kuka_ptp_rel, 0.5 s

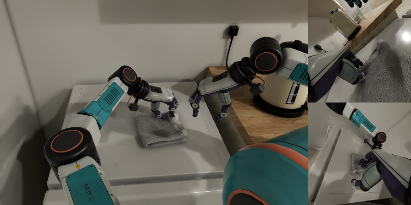R joints 109 36 -83 100 102 -65 -1, 534 0 156, 0 0 -100, 39 92 0, 50, tips 15 15 122, 21 80 123, 4 80 123, -13 80 120, -28 82 106. L joints 91 30 -80 56 128 -64 -72, 690 83 34, 11 -26 -96, -8 96 -27, 19, tips 15 -31 122, 21 -65 123, 4 -66 123, -13 -66 119, -28 -65 107. Torso joints 274. Camera -15 226 603, 80 -11 -58, -11 -99 3

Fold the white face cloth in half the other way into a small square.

R: GRIP(50.2)
L: PTP_REL {A1 -0.49, A2 0.68, A3 0.71, A4 0.06, A5 0.65, A6 -0.42, A7 -0.64}
L: GRIP(6.5)
L: SET_thumb({thumb_x -0.8, thumb_y -5.4, thumb_z -0.1})
L: SET_index({index_x 0.0, index_y 2.6, index_z -1.0})
L: SET_middle({middle_x 0.0, middle_y 7.0, middle_z 0.0})
L: SET_ring({ring_x 0.0, ring_y 5.9, ring_z 0.0})
L: SET_little({little_x 0.9, little_y 2.3, little_z 0.0})
